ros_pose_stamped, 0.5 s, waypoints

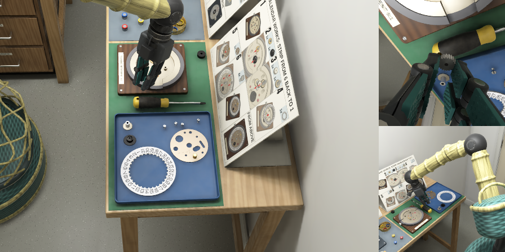R 657 -368 109, -29 -23 -93, 64 -77 -1, 18. Camera 477 -1299 1396, 18 50 -85, 97 -23 7
pose: {position: {x: 0.6574, y: -0.3683, z: 0.1087}, orientation: {x: 0.923, y: 0.333, z: -0.180, w: 0.061}}
gripper: {position: 0.0176}

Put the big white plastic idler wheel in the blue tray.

pose: {position: {x: 0.6394, y: -0.4605, z: 0.0692}, orientation: {x: 0.888, y: 0.416, z: -0.176, w: 0.080}}
gripper: {position: 0.0000}
